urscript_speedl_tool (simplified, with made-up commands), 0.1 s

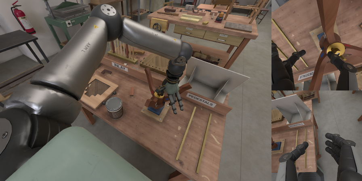R 552 394 96, 31 71 64, 81 15 -56, 48, tips 0 -33 145, 23 32 147, 0 32 147, -23 32 147. L 178 532 420, 0 100 1, -46 -1 89, 62, tips 0 40 145, 23 -103 129, 0 -40 146, -23 -102 129. Base. Head 33 48. Camera 1519, 0 74 67, 100 0 0

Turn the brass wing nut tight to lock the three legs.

right: speedl(in_tool([0.000, 0.000, 0.000, 0.00, 0.00, 0.00]), a=5)
right: rq_move(157)
right: set_thumb([0.000, 0.000, 0.000])
right: set_index([0.000, 0.000, 0.000])
right: set_middle([0.000, 0.000, 0.000])
right: set_ring([0.000, 0.000, 0.000])
left: speedl(in_tool([0.052, 0.061, 0.000, 0.00, 0.00, 0.00]), a=5)
left: rq_move(132)
left: set_thumb([0.000, 0.000, 0.000])
left: set_index([0.000, 0.000, 0.000])
left: set_middle([0.000, 0.000, 0.000])
left: set_ring([0.000, 0.000, 0.000])
set_base([0.000, 0.000, 0.00])
set_head([0.00, 0.00])
